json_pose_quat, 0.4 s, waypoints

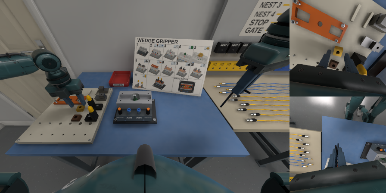R 332 -275 1069, 3 1 -100, -36 93 0, 4. L 425 320 906, 1 0 -100, 20 -98 0, 43. Base. Head 0 43. Camera 112 0 1244, 73 0 -68, 0 -100 0
{"right": {"position": [0.332, -0.275, 1.069], "rotation": [0.015, -0.182, 0.983, 0.001], "gripper": 0.004}, "left": {"position": [0.425, 0.320, 0.906], "rotation": [0.002, 0.995, 0.101, 0.003], "gripper": 0.043}, "base": [0.000, 0.000, 0.000], "head": [0.001, 0.751]}

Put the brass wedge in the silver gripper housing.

{"right": {"position": [0.332, -0.274, 1.069], "gripper": 0.000}, "left": {"position": [0.425, 0.320, 0.899], "rotation": [0.002, 0.997, 0.083, 0.004]}}
